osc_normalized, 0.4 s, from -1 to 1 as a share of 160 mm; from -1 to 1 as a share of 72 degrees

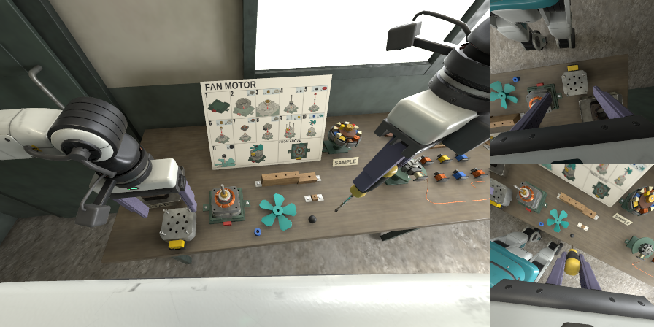R 302 -228 1083, 0 0 -100, 41 -91 0, 29. L 308 182 944, 1 -1 -100, -9 100 -1, 106. Base. Head -1 54. Camera 143 -1 1352, 59 -1 -81, -2 -100 0

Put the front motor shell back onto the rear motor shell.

[0.000, 0.000, 0.000, 0.000, 0.000, 0.000, 1.00, -0.031, 0.052, -0.241, 0.000, 0.000, 0.000, -0.65, 0.000, 0.000, 0.000, 0.000, 0.000]
